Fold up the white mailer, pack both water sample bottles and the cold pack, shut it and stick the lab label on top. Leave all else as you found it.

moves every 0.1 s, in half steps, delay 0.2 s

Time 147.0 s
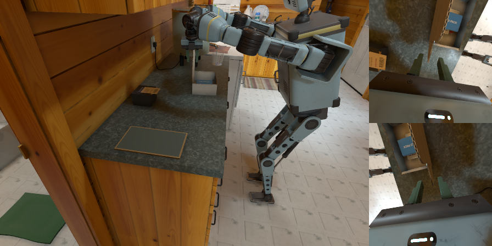C534 R519585606500597477400502509037e593546630 L512584534505597522599497490037e571547479

hold
hold
R500526494500500498487 L500524504500500500487
R498548488500500498481 L498546508500500500481
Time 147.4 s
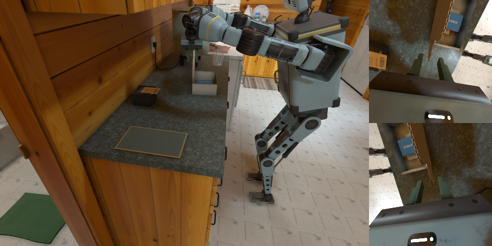C534 R519585606500597477400502509037e593546630 L512584534505597522599497490037e571547478

R496554488 L496552508
R496534494500500500481 L496534506502500500482
R500516498 L500516502
hold
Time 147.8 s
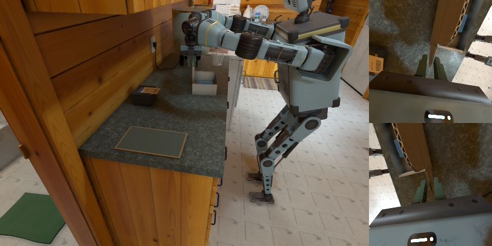C534 R518594604501597477400503509011e592550631 L511593535505597522599497490011e570551478

R500504498
R500504498500504500500 L500504500500494500500
R506504498500526500500 L506504500498472500500
R514504496502552500500 L514504500498448502500e502486458
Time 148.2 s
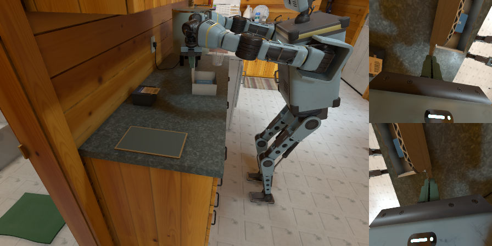C534 R518595604501597477401503510002e592551631 L512593535505597522599497490002e570552478

R518504492502564502500e530484560 L518504502498436502500
R520504490502566504500 L520504504498434504500
R520506488500566506500 L520506506500434506500
R520506488500566506500 L520506508500432506500
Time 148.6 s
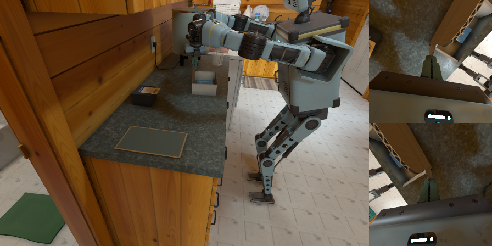C534 R521594603491598480411501545002e596549640 L515593536495597522596499527002e571550470

R520506486500564508500 L520506510502432506500e508478484
R520508484498566510500 L520508510502432508500e508474492
R518508482498566512500 L520508512504434510500e506478498
R518510482496566512500 L520510512506434512500e504480504
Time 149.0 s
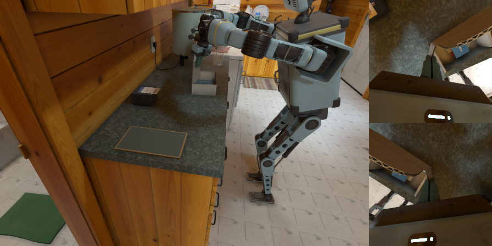C534 R526595600478597487442497581002e602546648 L520593538480596517573502568002e573546464

R516512482494564514500 L518510514508434512500e504480510
R516512480494564516500 L516510514510434514500
R514514480490566518500e502480492 L516512514512434514500
R514516482490560522500 L518514512514438518500
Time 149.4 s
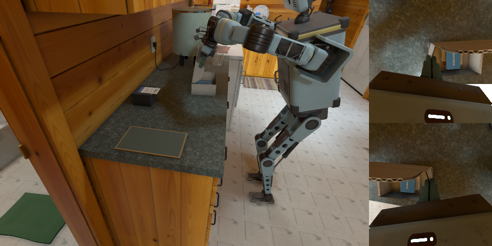C534 R530596597464593498486497599002e605542651 L525595541464593509533503595002e574541464

R522524490494538534500 L524522504512460532500
R532532496500514546500 L532530498508484544500
R536540500504504550500 L536536494504498550500e500502498
R534542500504502550500 L534538494504500550500e496508512
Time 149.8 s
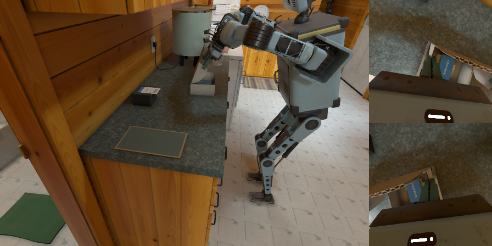C534 R534599593445583508520504598002e606538650 L529598543444583503498495600002e574539467

R530546500504502552500 L528540494504498552500
R526548500504502552500 L524544496506498552500
R520548500504500552500 L520546496506498552500
R518546500502500548500e474574482 L516544496506498548500e484558560
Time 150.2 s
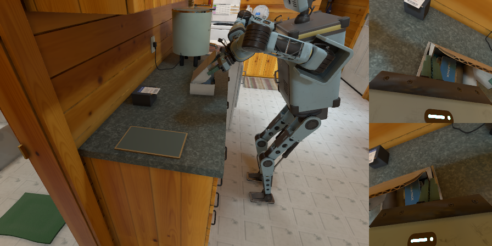C534 R541607592417555511518508598002e606545654 L536606542417555506501492600002e573542469

R512530500500500530500 L510526498504498532500
hold
R502502500498500500500 L498498498
R502502500
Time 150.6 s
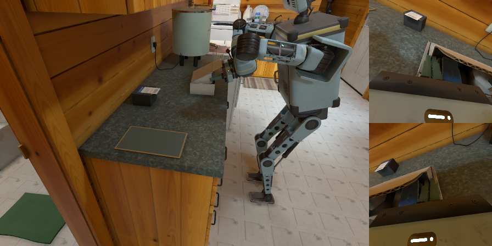C534 R544615592405529512515510598002e601559651 L540614542405530507504489599002e570552479

hold
R502502502500500500512
hold
hold
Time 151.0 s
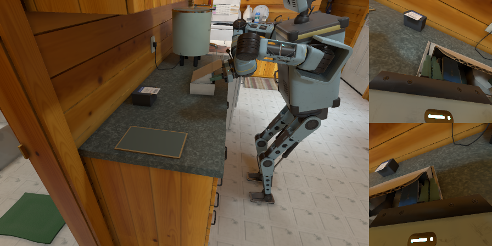C534 R544615592405530512515510598002e601559651 L540614542405530507504489599002e570552479

hold
R504498500498500498508
R534488506498500484500
R560476514498500466507e534452536
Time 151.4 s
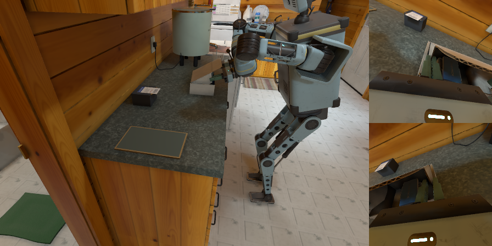C534 R545615592405530512515510598020e601559651 L539614542405530506503489599002e570552479

R550474534496500450500e556430550
R522478548496498440507e572438562
R502478544504484446500e574452560 L500502502500500502500
R496474528512466460507
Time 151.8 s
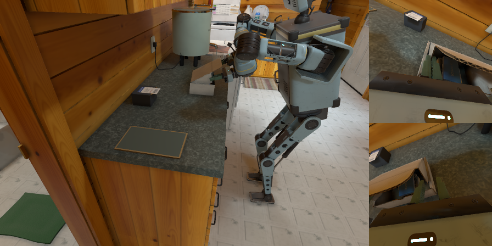C534 R554610597417555511518508598035e608551658 L539613542405530506503489599002e570552479

R494472518520454470500
R492474512524448474507
R490472510524444476500
R490470508524444476507
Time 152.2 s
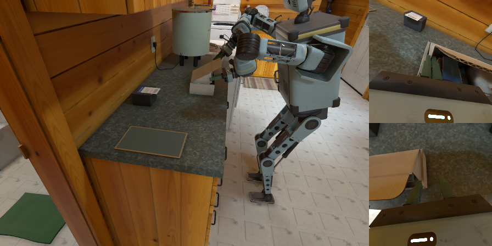C534 R553605603434576499492495600049e621541668 L539614542405530506503489599002e570552479

R490468508526444476500e508466490
R490470504526444476507e496468482
R490472502524442476500
R490474498524442476509
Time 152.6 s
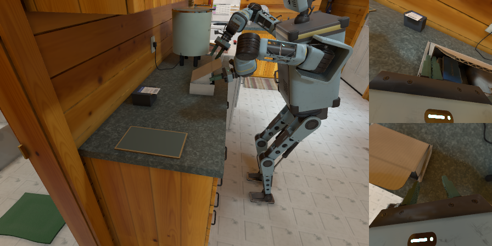C534 R551598605451586490452482586063e625534668 L539614542405530506503489599002e570552480

R490476490524442476500
R488476476524444476514
R484482438524446478500e436484426
R480490402522452480512e420484396
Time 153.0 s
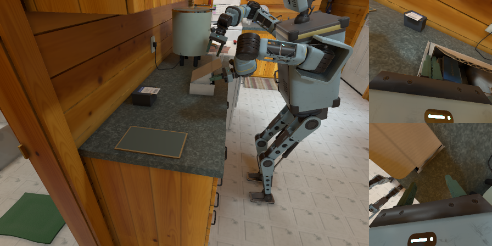C534 R548592604471595490418481554080e621531663 L539614542405530506503489599002e570552480

R478496384520454482500e422488382
R480500390518460484500e432498384
R484512412512474490500e452508408
R486522440504488496500e468512438
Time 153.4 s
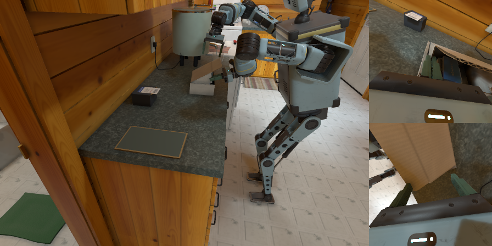C534 R544590583488599498402489519098e606528643 L539614542405530506503490599002e570552480

R488522462 L500498500
R492520476500498500500
R496510488
hold
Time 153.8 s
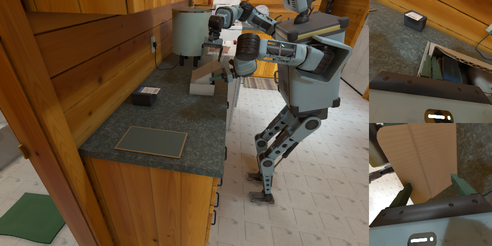C534 R541594571492600501401492510098e598530627 L539614542405530506503489599002e570553479

hold
hold
L500498500500500502512
hold
hold
